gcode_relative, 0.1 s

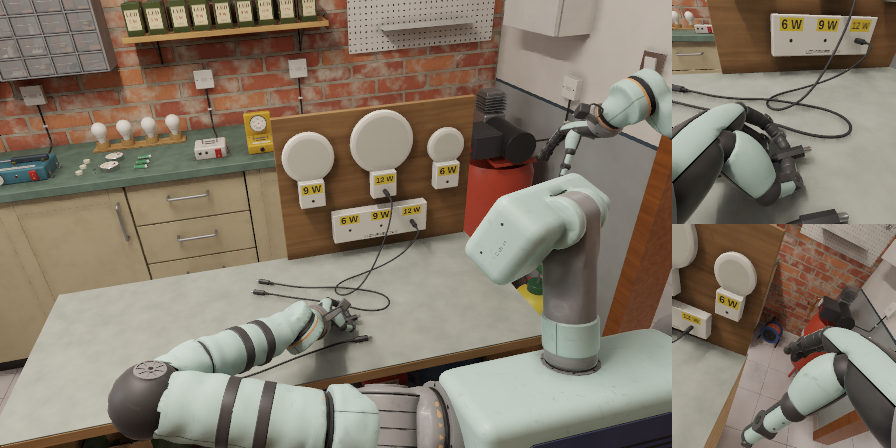R 527 -242 279, 8 37 -93, 98 -21 0, 81, tips 13 -10 103, 18 89 104, 3 90 105. L 480 203 6, 11 -71 -69, -99 -15 0, 2, tips 14 -28 89, 17 -47 91, 5 -37 54. Base. Camera -265 355 677, 85 -15 -50, -21 -98 -6

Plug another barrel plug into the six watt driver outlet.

T2 G91 G1 X0.8 Y0.0 Z13.0 A-0.7 B0.8 C1.4 S0.0
